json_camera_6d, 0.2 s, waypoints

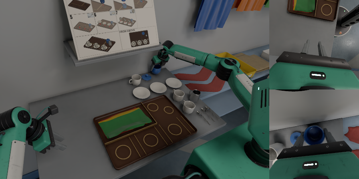R 153 -157 1299, -23 50 84, 88 -26 39, 68. L -275 202 681, 36 53 77, 47 61 -64, 30. Base. Camera 774, 8 -75 -65
{"right": {"position": [0.153, -0.157, 1.299], "rotation": [-0.412, -0.827, 0.383, 0.882, -0.258, 0.394], "gripper": 0.068}, "left": {"position": [-0.275, 0.202, 0.681], "rotation": [0.808, -0.589, 0.024, 0.465, 0.613, -0.639], "gripper": 0.030}, "base": [0.000, 0.000, 0.000]}

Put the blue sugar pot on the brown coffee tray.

{"right": {"position": [0.164, -0.152, 1.279], "rotation": [-0.412, -0.828, 0.381, 0.882, -0.257, 0.395], "gripper": 0.065}, "left": {"position": [-0.275, 0.202, 0.681], "rotation": [0.808, -0.588, 0.024, 0.465, 0.613, -0.638], "gripper": 0.030}, "base": [0.000, 0.000, 0.000]}
